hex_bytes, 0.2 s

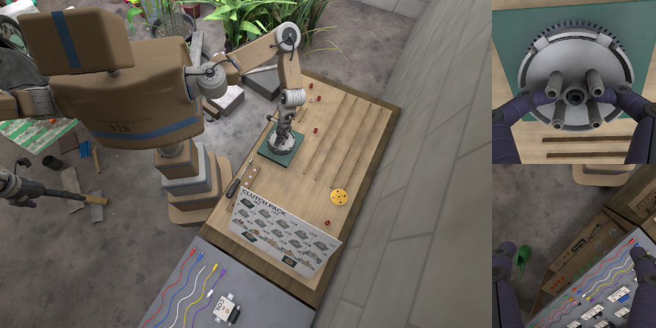R -598 687 176, 0 100 0, 99 0 13, 126, tips 0 -74 146, 0 74 147. L 132 1041 564, 1 100 -2, 52 1 85, 33, tips 0 25 130, 0 -25 130. Base. Camera 1961, -4 92 39, 100 4 0

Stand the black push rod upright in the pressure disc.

8008008008008008000008008008008008008007FD7DD726802802810BC1800800800800800800800800800
